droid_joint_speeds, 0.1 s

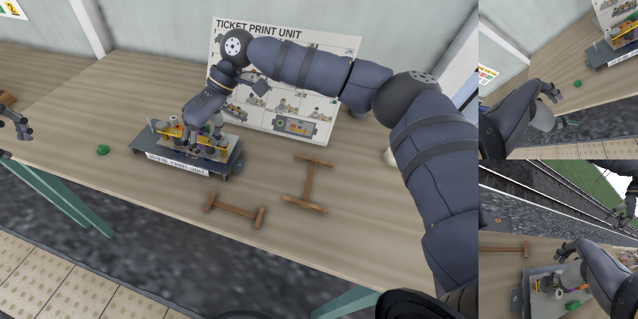R joints 85 28 -82 81 116 -75 -61, 530 -48 967, 0 0 -100, -35 94 0, 25, tips 20 32 123, 24 72 125, 6 73 125, -10 40 66, -22 39 60. L joints 70 69 -57 98 81 -68 6, 578 352 1022, 0 0 -100, -94 34 0, 37, tips 15 -21 124, 24 -73 125, 6 -73 125, -10 -41 66, -21 -39 60. Torso joints 668. Base. Head -14 50. Camera 134 -34 1377, 62 -15 -77, -24 -97 -1

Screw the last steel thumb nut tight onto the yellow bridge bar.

[-0.02, 0.14, 0.04, 0.03, 0.01, -0.08, -0.10, 0.66, -0.019, -0.019, 0.001, 0.000, 0.000, 0.000, 0.000, 0.000, 0.000, 0.000, 0.000, 0.000, 0.000, 0.000, 0.000, 0.00, 0.02, 0.00, 0.03, 0.00, 0.00, 0.01, 0.61, 0.000, 0.000, 0.000, 0.000, 0.000, 0.000, 0.000, 0.000, 0.000, 0.000, 0.000, 0.000, 0.000, 0.000, 0.000, 0.000, 0.002, 0.000, 0.01, 0.00, 0.00]
